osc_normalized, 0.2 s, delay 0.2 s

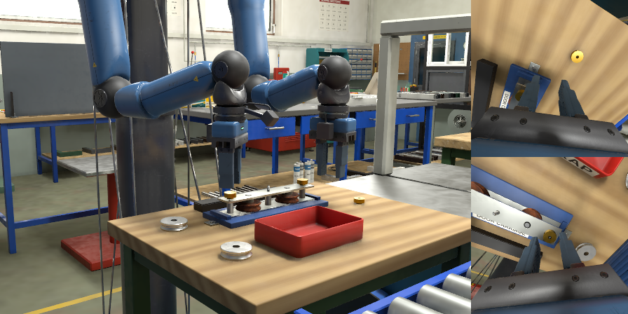R 412 -84 965, 0 0 -100, 59 -81 0, 36. L 448 179 958, 0 0 -100, 97 25 0, 36. Base. Camera 1235 -698 1191, -78 60 -17, 61 80 0

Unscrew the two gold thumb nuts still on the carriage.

[0.000, 0.000, 0.000, 0.000, 0.000, 0.000, 0.23, -0.066, -0.095, 0.022, 0.003, -0.004, -0.642, 0.23, 0.000, 0.000, 0.000]
